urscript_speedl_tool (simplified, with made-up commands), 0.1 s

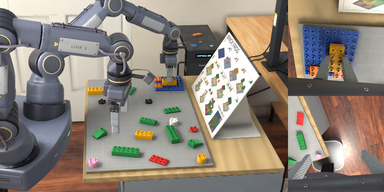R -64 743 1194, 0 100 0, -17 0 -99, 110. L 121 977 1914, 0 100 0, 5 0 -100, 25. Base. Camera 1031, 0 49 87, 100 -1 0

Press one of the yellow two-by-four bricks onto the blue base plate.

right: speedl(in_tool([0.000, 0.000, 0.000, 0.00, 0.00, 0.00]), a=5)
right: rq_move(0)
left: speedl(in_tool([-0.002, 0.000, 0.010, 0.00, 0.00, 0.00]), a=5)
left: rq_move(255)
set_base([0.000, 0.000, 0.00])
